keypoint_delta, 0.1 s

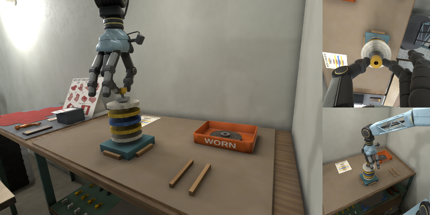R -137 46 564, 0 100 0, -48 0 -88, 29, tips 0 -27 175, 30 95 176, 0 25 177, -30 94 176. Base. Camera 278, -2 22 98, 100 7 0

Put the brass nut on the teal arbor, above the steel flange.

R500501500493500486507499512t500521492i500500500m500468486r500500500 B500500500
